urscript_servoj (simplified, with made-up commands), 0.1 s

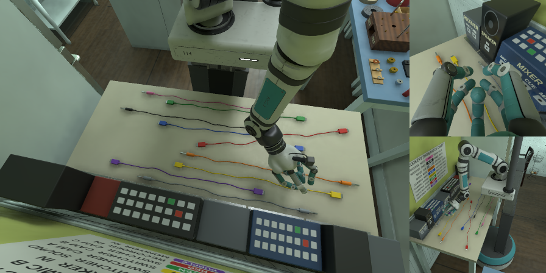R joints -37 54 130 -18 -58 143, 435 365 108, 46 67 -57, 22 -72 -66, 25, tips 0 -28 146, 28 -9 147, 7 10 147, 13 -17 93, -12 -4 147. Torso joints 856. Base. Camera 598 126 735, -39 -15 -91, -21 97 -7
servoj([-0.6454, 0.9404, 2.2628, -0.3118, -1.0197, 2.4881])
rq_move(215)
set_thumb([0.000, -0.028, 0.146])
set_index([0.028, -0.009, 0.147])
set_middle([0.007, 0.010, 0.147])
set_ring([0.013, -0.017, 0.093])
set_little([-0.012, -0.004, 0.147])
set_torso([0.856])
set_base([0.000, 0.000, 0.0000])

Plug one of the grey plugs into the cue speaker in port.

servoj([-0.4586, 1.0137, 2.1497, -0.6585, -0.9763, 2.4945])
rq_move(214)
set_thumb([0.000, -0.028, 0.147])
set_index([0.027, -0.009, 0.147])
set_middle([0.007, 0.011, 0.147])
set_ring([0.013, -0.017, 0.094])
set_base([0.000, 0.000, -0.0002])
